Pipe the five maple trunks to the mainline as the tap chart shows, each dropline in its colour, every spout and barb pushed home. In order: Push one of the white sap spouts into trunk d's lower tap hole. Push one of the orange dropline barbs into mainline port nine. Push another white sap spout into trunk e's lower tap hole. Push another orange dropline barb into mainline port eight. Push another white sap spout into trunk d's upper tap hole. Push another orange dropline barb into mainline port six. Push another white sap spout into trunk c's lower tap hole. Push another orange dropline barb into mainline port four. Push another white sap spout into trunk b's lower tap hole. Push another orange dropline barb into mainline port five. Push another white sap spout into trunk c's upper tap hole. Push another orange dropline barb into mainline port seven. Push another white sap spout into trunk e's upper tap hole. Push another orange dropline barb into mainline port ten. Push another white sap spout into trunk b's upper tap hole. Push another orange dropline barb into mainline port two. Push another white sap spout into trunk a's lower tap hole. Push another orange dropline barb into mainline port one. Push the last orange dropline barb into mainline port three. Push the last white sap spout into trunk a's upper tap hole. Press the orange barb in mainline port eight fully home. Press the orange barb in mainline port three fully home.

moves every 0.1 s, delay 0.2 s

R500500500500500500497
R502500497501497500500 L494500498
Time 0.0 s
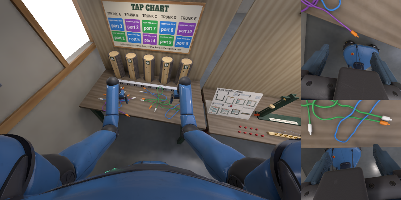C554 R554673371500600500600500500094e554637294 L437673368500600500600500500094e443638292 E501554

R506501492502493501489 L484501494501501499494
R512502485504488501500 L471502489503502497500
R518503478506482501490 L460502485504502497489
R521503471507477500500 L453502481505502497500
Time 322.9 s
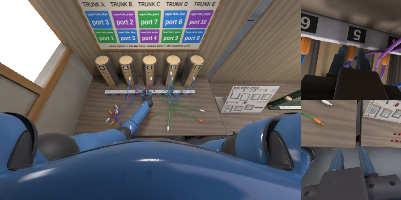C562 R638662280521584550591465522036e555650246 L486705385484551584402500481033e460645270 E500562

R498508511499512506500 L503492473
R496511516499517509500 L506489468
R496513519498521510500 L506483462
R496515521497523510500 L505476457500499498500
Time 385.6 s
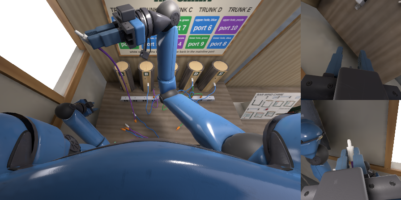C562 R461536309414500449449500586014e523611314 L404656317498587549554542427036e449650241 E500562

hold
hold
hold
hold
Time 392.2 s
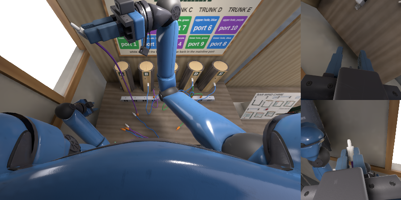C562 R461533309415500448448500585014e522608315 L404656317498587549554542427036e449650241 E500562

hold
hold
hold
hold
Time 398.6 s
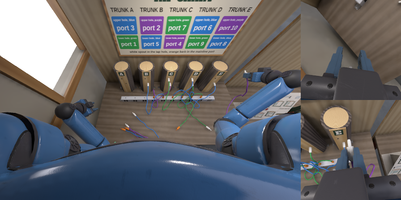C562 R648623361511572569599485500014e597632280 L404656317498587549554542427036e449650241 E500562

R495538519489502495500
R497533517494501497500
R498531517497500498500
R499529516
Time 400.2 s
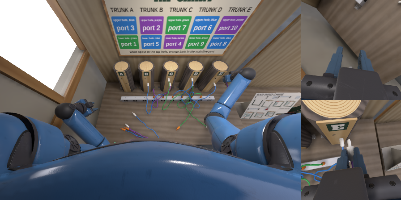C562 R645654378522583552597474502014e586633288 L404656317498587549554542427036e449650241 E500562

hold
R495508501
R489517502
R485523503
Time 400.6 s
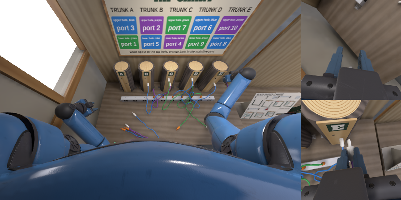C562 R644654378522583552596474502014e587633288 L404656317498587549554542427036e449650241 E500562

R484524504
R487519506
R492511509
R497505510
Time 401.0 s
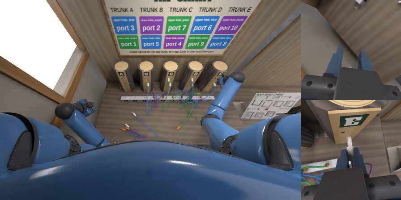C562 R639663380522583552597474502014e582636286 L404656317498587549554542427036e449650241 E500562

R499501510
R500500510
R500499509
R500499505
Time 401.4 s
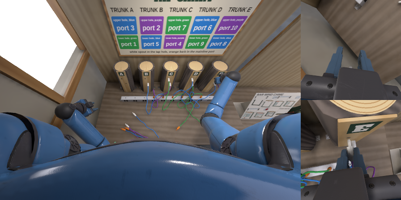C562 R636667384522583551597474502014e582635288 L404656317498587549554542427036e449650241 E500562

R500498502500500500500
hold
hold
R500498504
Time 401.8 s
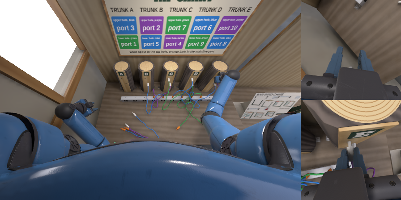C562 R637667386521583551597474502014e582634290 L404656317498587549554542427036e449650241 E500562

R500499507
R500499509
R500499510
R500499510
R501500511501500500500
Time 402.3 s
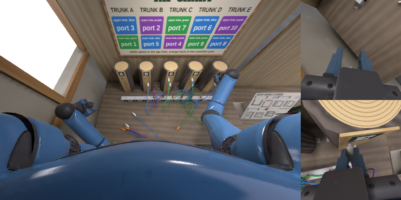C562 R637667388521584551597474502014e583633292 L404656318498587549554542427036e449650241 E500562

R501500512
R501501511
hold
R501500508
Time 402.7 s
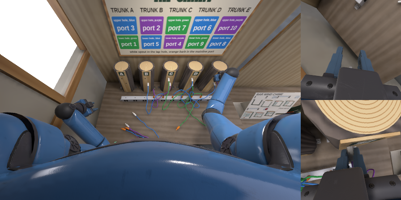C562 R637667390521584550597475502014e583631295 L404655318498587549554542427036e449650242 E500562

R501500505
R501499502
R500499500
R500498498
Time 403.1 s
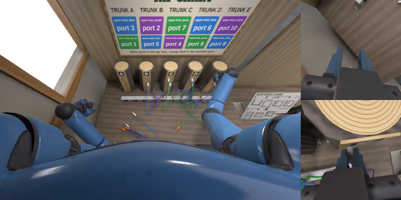C562 R637667390521584550597475502014e583631294 L404656318498587549554542427036e449650241 E500562

hold
hold
R499498498
hold
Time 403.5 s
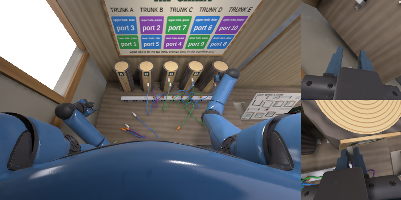C562 R637667388521584551597474502014e583632291 L404656317498587549554542427036e449650240 E500562

hold
R500499499
hold
hold
hold
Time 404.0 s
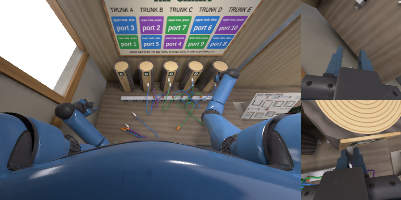C562 R637667389521583551597474502014e583632292 L404656317498587549554542427036e449650240 E500562

R500499498500500500516
hold
hold
hold
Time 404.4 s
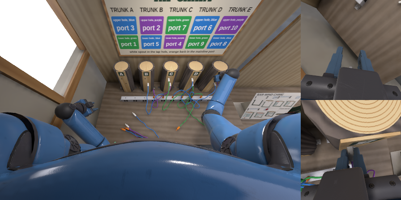C562 R637667389521583551597474502014e583632291 L404656317498587549554542427036e449650240 E500562

hold
hold
R499497498500500500503
R497489493
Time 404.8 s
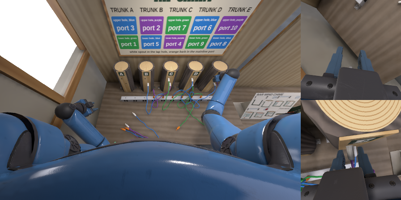C562 R637667389521583551597474502030e583632292 L404656318498587549554542427036e449650241 E500562

R495482485500500500503
R494479477
R495481468500501501500
R498488457500502501500
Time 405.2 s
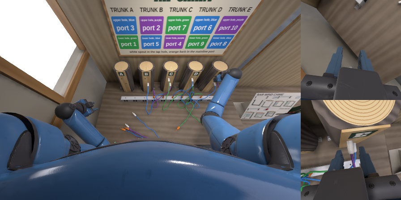C562 R635661383521583551597474502036e582634289 L404656317498587549554542427036e449650240 E500562

R501497452499506503500
R503505455498514509500
R505510463497520512500
R507513472496523513500
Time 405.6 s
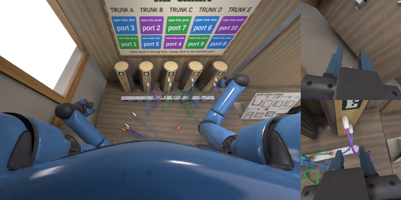C562 R635657365522584549597478495036e579640279 L404656318498587549554542427036e449650241 E500562

R507514479496525513500
R507514482497525512500
R506513481497525510500
R506512480496525510500
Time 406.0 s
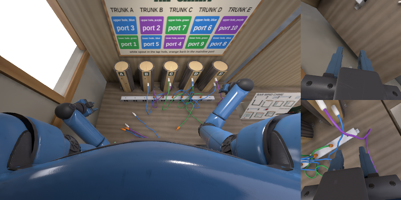C562 R638663354520591537592496461036e579642275 L404656317498587549554542427036e449650241 E500562

R505512480496525509500
R505512480496526508500
R505512480496526508500
R506511480496526507500
